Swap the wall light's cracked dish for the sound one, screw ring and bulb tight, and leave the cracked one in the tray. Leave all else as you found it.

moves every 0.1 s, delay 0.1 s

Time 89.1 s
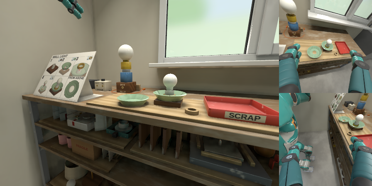C511 R573483266423545544548497588126t500425646i512574647m488574647e626502181 L467452335564545563576477439126t500575645i512426647m488426647e384484306 E530511

hold
R500498500 L500498500
R500492500e500490499 L500492499e502494501
R500484500e500481497 L499484499e502487501
R500478500501500499500e500476497 L499478499501500500500e501480500
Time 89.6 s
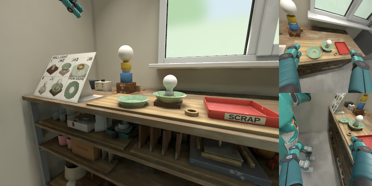C511 R573481266423545544548497588126t500425646i512574647m488574647e626498180 L467450335564544563576477439126t500575645i512426647m488426647e385481307 E530511

R500474499e501474499 L499473499e501475501
R500474499e500475499 L499473499e500475500
R500476500e499476499 L500476500e499477498
R499476500e498475498 L500476500501500499500e499478497
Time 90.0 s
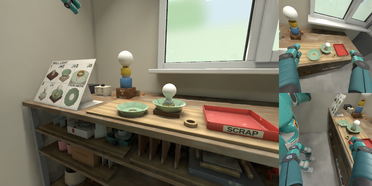C511 R577481265423546544547495588126t500425646i512574647m488574647e630499180 L470450333564544563576478439126t500575645i512426647m488426647e388482304 E530511

R499477499501500500500e498476497 L499477499e498478496
R500480499e497479497 L499480499e498480496
R500483500e497480498 L500483500e498482495
R500481500e496479498 L500482500e498480495
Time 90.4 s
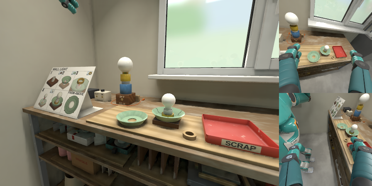C511 R573480263423545545548495588126t500425646i512574647m488574647e624497176 L467449332565543563575477438126t500575645i512426647m488426647e384481302 E530511

R500480500e496478498 L500481500e497478494
R500483500e495479498 L500483501e497480493
R501490501499500500500e493483497 L500489502499499501500e496484491
R501497502498500501500e493488497 L501497503e496489491
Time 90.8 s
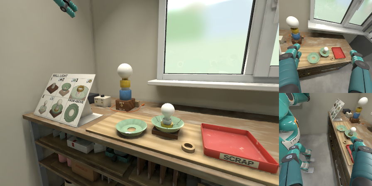C511 R573484263422545543547495588126t500425646i512574647m488574647e624500176 L466453330563544564577477440126t500575645i512426647m488426647e382484296 E530511

R501502501 L502502503499500501500
L501504502
R500499500
hold
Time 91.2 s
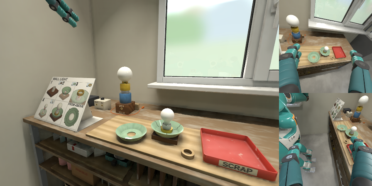C512 R576489262422545544548497588126t500425646i512574647m488574647e623503174 L470458332564545562576477439126t500575645i512426647m488426647e384487297 E530511

hold
B503502500
B511507500
B524514500
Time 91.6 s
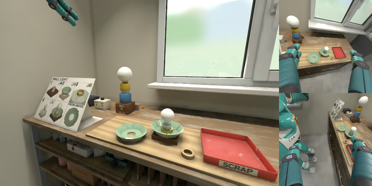C512 R576488263423545544548496588126t500425646i512574647m488574647e623502176 L470457333564545563576478439126t500575645i512426647m488426647e384487299 E530511

B536521500
B545526500
B549529500
B547528500
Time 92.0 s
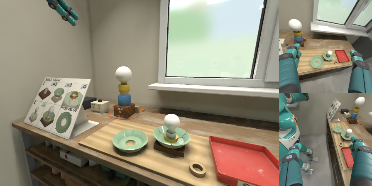C511 R575492267423545544548497587126t500425646i512574647m488574647e622506178 L469461337564545562576478439126t500575645i512426647m488426647e383490302 E530511

B542525500
B534520500
B522513500
hold
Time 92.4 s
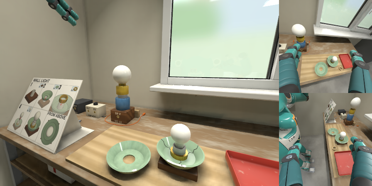C511 R570486261422545543548497588126t500425646i512574647m488574647e618500172 L464455330563545563576477439126t500575645i512426647m488426647e378484293 E530511

L500497494
hold
hold
hold
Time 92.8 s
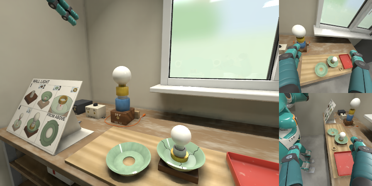C511 R570486258422545544548497588126t500425646i512574647m488574647e618500170 L464455327564545563576478439126t500575645i512426647m488426647e378485292 E530511

hold
hold
hold
hold
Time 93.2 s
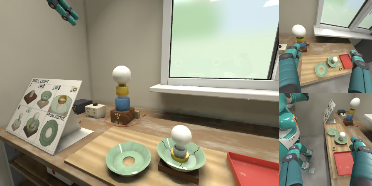C511 R567488260422545544548497588126t500425646i512574647m488574647e615502172 L461457329564545563576478439126t500575645i512426647m488426647e376486295 E530511

hold
E491508
E469529
E442553
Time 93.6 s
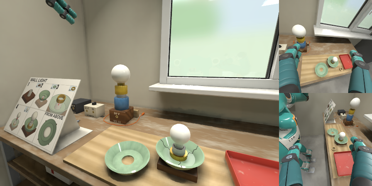C511 R567487261422545544547497588126t500425646i512574647m488574647e616502173 L461457329563545563576477439126t500575645i512426647m488426647e375486294 E527513

E426568
E432562
E456540
hold
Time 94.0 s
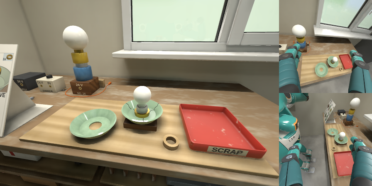C526 R559486281413545521522497598126t500425646i512574647m488574647e630501210 L438455318544545578590477462126t500575645i512426647m488426647e366485261 E511528

hold
hold
hold
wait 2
L504509509500503507500t500494500i500506500m500506500
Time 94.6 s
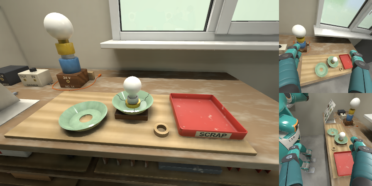C529 R555485286412545514514497599126t500425646i512574647m488574647e631499219 L432454313538545581592477469126t500575645i512426647m488426647e364483251 E509529

L510520518499507516500t500488500i500512500m500512500
L519530522499512524500t500488500i500512500m500512500
L527535522499515528500t500490500i500511500m500511500
L526532516498514524500t500493500i500511500m500511500
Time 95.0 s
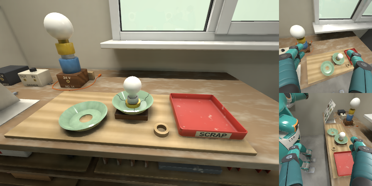C529 R555485286412545514514497599126t500425646i512574647m488574647e631499219 L438464321535556575590502456109t500563646i512438647m488438647e363471252 E509529

L521525509498512518500t500495500i500511500m500511500
Re500500500 L518522506499512516500t500495500i500504500m500504500e508477512
L518523505498512516500t500494500i500504500m500504500e512502528
L526531503497516520500t500496500i500500499m500500499e521517544
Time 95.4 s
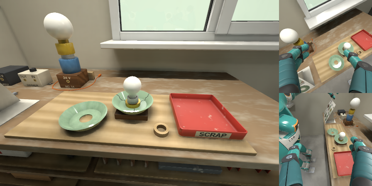C529 R555485285412545514514497599126t500425646i512574647m488574647e631499219 L448476325530568567575526440092t500557646i512448647m488448647e366461259 E509529

L534539500496522525500i500506500m500506500
L537543500494526527500t500498500i500502500m500502500
L536546503493528527500i500503500m500503500e540518547
L535545507493530525500t500489500i500509500m500509500e540513540
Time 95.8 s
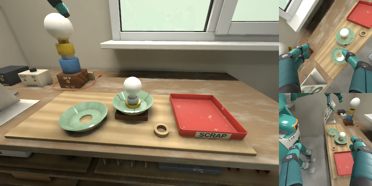C529 R555485286412545514514497599126t500425646i512574647m488574647e631499219 L463494325523582552536543417085t500553646i512451647m488451647e382471281 E509529

L535545510492531524500t500499500i500501500m500501500
L537544513489532522500t500500499i500498500m500498500
L539543515485533520500
L538538514483531516500
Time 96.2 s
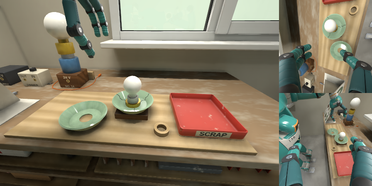C529 R555484286412545514514497599126t500425646i512574647m488574647e631499220 L479514329512595530478532408080t500550646i512453647m488453647e404476296 E509529

L535533513483528512500
L528525511485522508500
L520517508489516505500
L511509505494509503500
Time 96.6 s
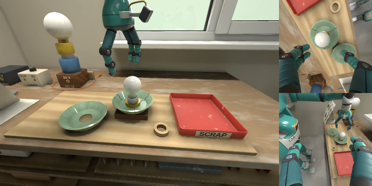C529 R555484286412545514514497599126t500425646i512574647m488574647e631499220 L492527334501600504441504419083t500551645i512451647m488451647e424478303 E509529

L504504501498503501500
hold
hold
L501509503500509500500t500497500i500503500m500503500
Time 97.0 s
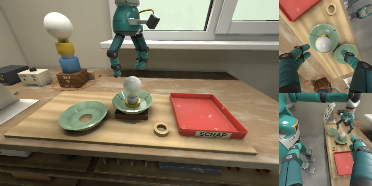C529 R555484286412545514514497599126t500425646i512574647m488574647e631499220 L494529334500600500437500423083t500551645i512451647m488451647e426479303 E509529

L503518504500517500500t500495500
L502522503500516500500t500487500i500509500m500509500
L501523502500511500500t500497500i500503500m500503500
L500522501500506500500t500491500i500508500m500508500
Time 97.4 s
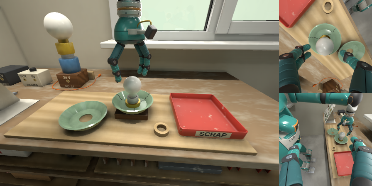C529 R555484286412545514514497599126t500425646i512574647m488574647e631499220 L495536335500600500422500437070t500543645i512456647m488456647e427482303 E509529

L500519501t500505500i500498500m500498500
L500511500i500497500m500497500
hold
hold
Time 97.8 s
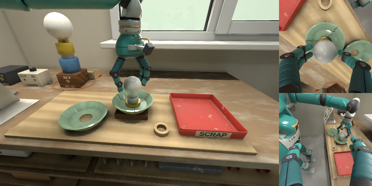C529 R555484286412545514514497599126t500425646i512574647m488574647e631499220 L495543335500600500420500440072t500545645i512456647m488456647e427485302 E509529

hold
Lt500495500i500504500m500504500
Lt500487500i500512500m500512500
Li500512500m500512500
Lt500488500i500512500m500512500
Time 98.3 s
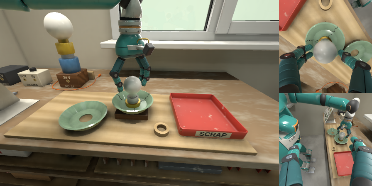C529 R555484286412545514514497599126t500425646i512574647m488574647e631499220 L495543335500600500420500440057t500537645i512463647m488463647e427485302 E509529

Lt500492500i500512500m500512500
Lt500498500i500502500m500502500
Lt500491498i500507498m500506498
Lt500483496i500511497m500510497
L500500500500499499500t500481495i500514497m500513497
L501500500501490499500t500481495i500515497m500514497
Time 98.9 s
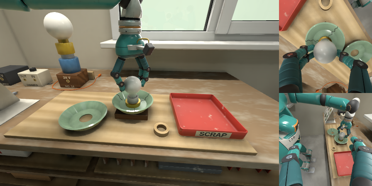C529 R555484286412545514514497599126t500425646i512574647m488574647e631499220 L495543335500600500420500439052t500535645i512465647m488467646e427485302 E509529

L502500499501479500500
L502500499500465500500
L502501500500453499500
L502501500501447499500e503509497
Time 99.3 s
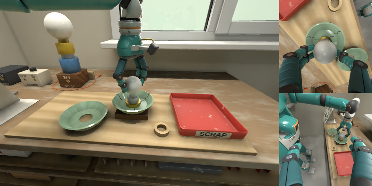C529 R555484286412545514514497599126t500425646i512574647m488574647e631499220 L495543335500600500451500413051t500535645i512466646m488467646e428486302 E509529

L502501500501446500500
L502501500501446500500
L502501501501445500500
L502501501501446499500
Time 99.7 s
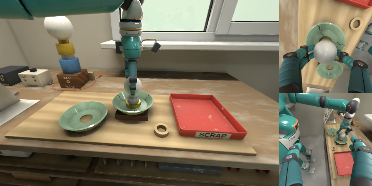C529 R555485286412545514514497599126t500425646i512574647m488574647e631499219 L496543335499600500530500405051t500535645i512466646m488467646e429490301 E509529

L502501502501447499500e503511498
L502501502501446500500
L501501502501446500500
L501501502501446500500
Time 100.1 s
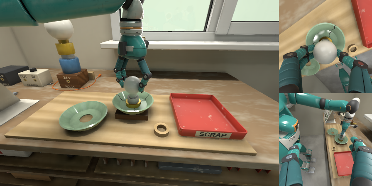C529 R555485286412545514514497599126t500425646i512574647m488574647e631499220 L496543335500600500590500456051t500534645i512466646m488467646e430493300 E509529

L501501502500446500500e503502500
L500501503500446500500
L500501503501445500500
L499501502501445500500e500499500
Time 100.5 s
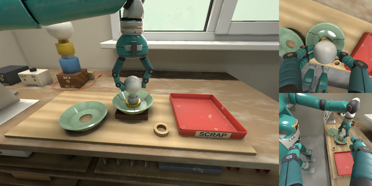C529 R555485286412545514514497599126t500425646i512574647m488574647e631499220 L496543335500600499594500535051t500534645i512466646m488467646e431495300 E509529

L499501502501446500500
L498501502500446500500e500501500
L498501501500446500500e498498501
L498501501500445500500
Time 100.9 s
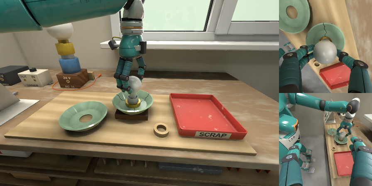C529 R555485286412545514514497599126t500425646i512574647m488574647e631499219 L496543336500600499538501593051t500534645i512466646m488467646e431494300 E509529

L498501500501446500500
L498501500501446500500e498499500
L498501499500447500500
L498501499500446500500e498499500
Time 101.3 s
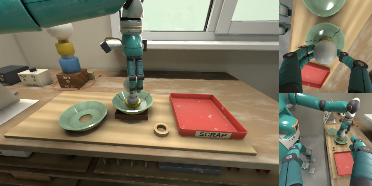C529 R555484286412545514514497599126t500425646i512574647m488574647e631499219 L496543336501600500458500591051t500534645i512466646m488467646e430495300 E509529

L498501499500446500500e498499500
L498501498500447500500
L499501498500448500500
L499501498500457501500
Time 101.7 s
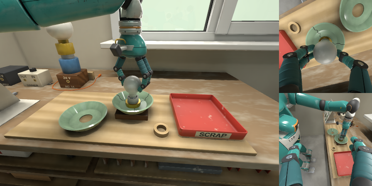C529 R555485286412545514514497599126t500425646i512574647m488574647e631499219 L496543336501600500405501531051t500534645i512466646m488467646e430496299 E509529

L500501498500468501500
L500501498500483500500
L500501498500494500500
hold
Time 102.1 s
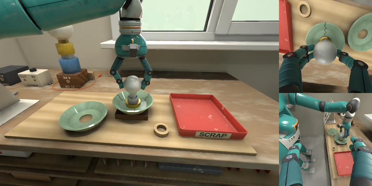C529 R555485286412545514514497599126t500425646i512574647m488574647e631499219 L495543336501600501400501491051t500534645i512466646m488467646e431498299 E509529

hold
Lt500486497i500511498m500510498
L500500498t500495500i500504500m500503500
L500500498499503500500t500501500i500499500m500499500
L501500498499507500500t500502500i500498500m500498500
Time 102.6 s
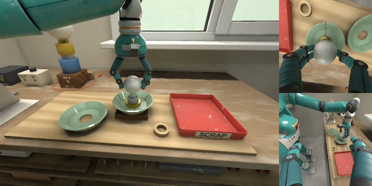C529 R555485286412545514514497599126t500425646i512574647m488574647e631499219 L495542336501600500400501492053t500535645i512465646m488466646e431498299 E509529

L501500498500517500500t500503500i500497500m500497500
L500500499500528500500t500504500i500496500m500496500
L500500501500540501500t500510500i500491500m500489500
L500500501499549501500m500491500
